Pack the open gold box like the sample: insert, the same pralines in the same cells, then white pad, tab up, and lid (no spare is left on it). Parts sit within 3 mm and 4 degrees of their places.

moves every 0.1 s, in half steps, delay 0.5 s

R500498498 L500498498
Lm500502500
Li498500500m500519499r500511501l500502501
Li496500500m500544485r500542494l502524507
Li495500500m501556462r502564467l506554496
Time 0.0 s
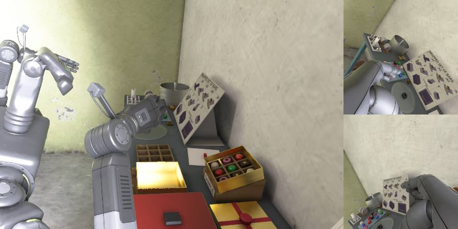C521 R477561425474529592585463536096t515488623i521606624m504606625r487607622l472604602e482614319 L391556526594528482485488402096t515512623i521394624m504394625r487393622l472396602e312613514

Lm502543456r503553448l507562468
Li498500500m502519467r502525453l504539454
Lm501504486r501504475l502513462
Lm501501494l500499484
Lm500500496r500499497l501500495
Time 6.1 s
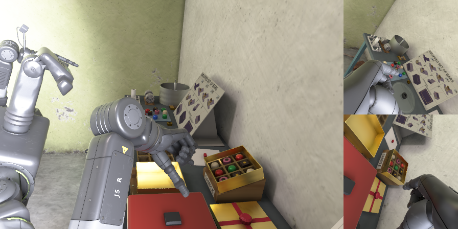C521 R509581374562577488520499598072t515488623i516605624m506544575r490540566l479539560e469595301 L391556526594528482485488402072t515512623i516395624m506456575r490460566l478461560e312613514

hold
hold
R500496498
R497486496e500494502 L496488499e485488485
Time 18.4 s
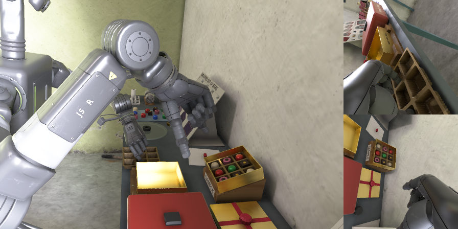C521 R512553366548585479541500591072t515488623i516605624m506544575r490540566l479539560e435565328 L475630479545589509481500598035t515488624i515420625m506456572r490460564l479461557e416593567

L541462417503502504500m500500497r500499497l500500498e587480422
L545484406503502504500
L546494401503502504500m500500497l500499498
L546496399
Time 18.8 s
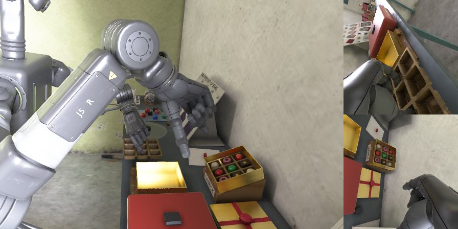C521 R512553367548585479541500591072t515488623i516605624m506544575r490540566l479539560e435565328 L476615476544590509482499598035t515488624i515420625m506456568r490460560l479460555e422586565

L544498404500502502500t500491499m500499498r499499499
L544500410
L535508426500502500500l500499499
L523520451r500499499
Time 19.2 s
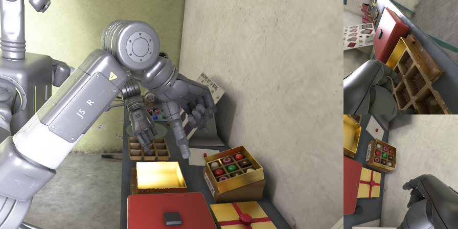C521 R512554366548585479541500591072t515488623i516605624m506544575r490540566l479539560e435565328 L485611458541591510483496599035t516488624i515420625m506456565r490459558l479460553e438584548

L512522475
hold
hold
L496498503500500500500
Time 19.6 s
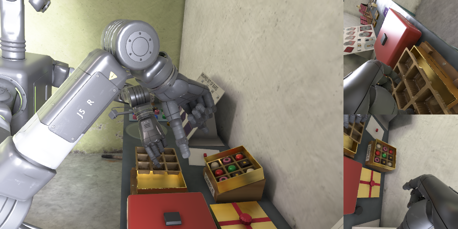C521 R512553366548585479541500591072t515488623i516605624m506544575r490540566l479539560e435565328 L494612440539591511484495599035t515488624i515420625m506455563r490458557l478459552e447583530

hold
L498500502
L497508505
L495516507
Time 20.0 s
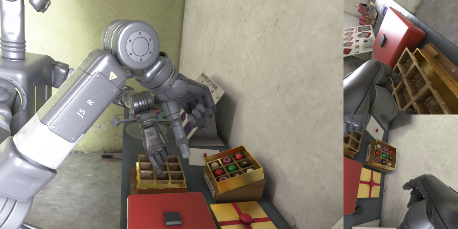C521 R512553367548585479541500591072t515488623i516605624m506544575r490540566l479539560e435565328 L496614436540591510485495599035t515488624i515420625m506455563r490458556l478458551e448584526

L493520507
L495516507
L497514505
L496510503
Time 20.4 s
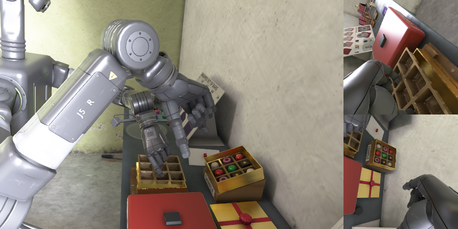C521 R512553366548585479541500591072t515488623i516605624m506544575r490540566l479539560e435565328 L495615436540591511485495599035t515488624i515420625m506455563r490458556l478458551e448584527

L498508500
L500506500t499491500
L504506497
L504504497
